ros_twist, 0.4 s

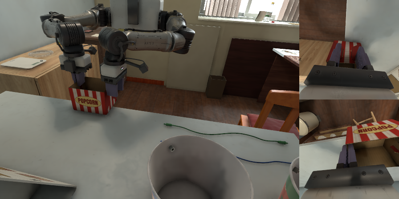R 642 -68 950, 0 0 -100, 0 100 0, 2. L 666 86 948, 0 -3 -100, 100 -8 0, 40. Base. Camera 1188 298 1250, -84 -14 -52, -19 98 5

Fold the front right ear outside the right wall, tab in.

right_twist: {linear: {x: 0.000, y: 0.000, z: 0.000}, angular: {x: 0.00, y: 0.00, z: 0.00}}
right_gripper: {position: 0.000}
left_twist: {linear: {x: 0.003, y: 0.070, z: 0.083}, angular: {x: 0.00, y: 0.00, z: 0.00}}
left_gripper: {position: 0.040}
cmd_vel: {linear: {x: 0.000, y: 0.000}, angular: {z: 0.000}}
